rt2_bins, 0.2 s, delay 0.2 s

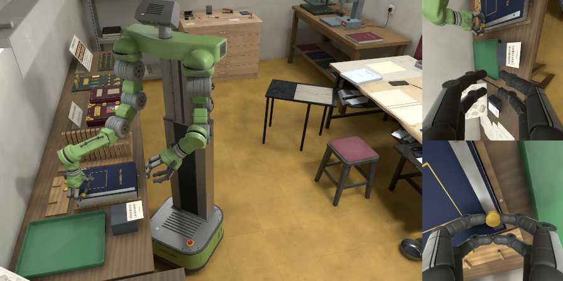R 549 -216 45, 2 -5 -100, 95 32 0, 19, tips 19 -16 130, 18 19 131, -18 8 127, -18 -8 126. L 472 185 278, 46 -59 -67, -41 52 -75, 20, tips 18 18 147, 18 -18 146, -18 -18 146, -18 18 147. Base. Camera 1285 895 1208, -72 -38 -58, -46 89 -1

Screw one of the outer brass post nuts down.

0 123 130 128 129 129 47 247 128 128 128 128 129 128 128 128 128 128 128 128 128 128 128 128 128 128 215 128 128 128 128 128 128 128 128 128 128 128 128 128 128 128
